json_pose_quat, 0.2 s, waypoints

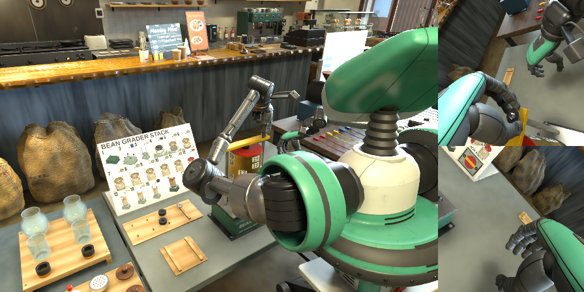R 549 -163 201, -1 -1 -100, 91 43 -1, 40, tips 15 19 125, 21 74 125, 4 74 125, -13 75 122, -27 77 109. L 500 -6 359, 0 0 -100, -78 63 0, 16, tips 15 -31 125, 24 -61 125, 6 -64 125, -10 -43 56, -22 -42 51. Base. Camera -316 529 790, 82 -35 -45, -39 -92 1
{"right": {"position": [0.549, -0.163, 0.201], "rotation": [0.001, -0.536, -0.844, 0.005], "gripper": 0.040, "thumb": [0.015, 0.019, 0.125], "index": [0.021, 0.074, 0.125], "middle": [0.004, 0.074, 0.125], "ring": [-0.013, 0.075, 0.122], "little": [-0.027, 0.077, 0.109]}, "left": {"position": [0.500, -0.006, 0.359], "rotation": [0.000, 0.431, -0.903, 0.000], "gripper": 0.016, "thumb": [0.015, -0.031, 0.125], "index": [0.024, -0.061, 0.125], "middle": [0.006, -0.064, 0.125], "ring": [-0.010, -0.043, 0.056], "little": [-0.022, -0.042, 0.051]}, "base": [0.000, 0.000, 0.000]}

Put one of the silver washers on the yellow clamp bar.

{"right": {"middle": [0.004, 0.074, 0.126], "little": [-0.027, 0.076, 0.109]}, "left": {"position": [0.500, -0.005, 0.359], "rotation": [-0.001, 0.430, -0.903, 0.000], "gripper": 0.018, "thumb": [0.015, -0.031, 0.124], "index": [0.024, -0.063, 0.125], "ring": [-0.011, -0.042, 0.056], "little": [-0.021, -0.042, 0.052]}}
